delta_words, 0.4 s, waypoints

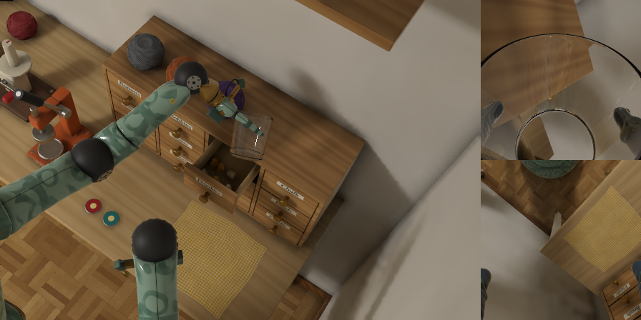R -56 940 279, 0 100 0, -19 0 98, 83, tips 0 -50 96, 0 49 97. L 112 980 613, 76 60 -26, 32 -69 -65, 68, tips 0 39 97, 0 -41 97. Camera 1361, 8 87 48, 100 -9 0

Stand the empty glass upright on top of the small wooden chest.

R right 0 tipaway 0 L right 9 up 6 away 15 tipaway 17 tipright 4 close 15t500468495i500552485
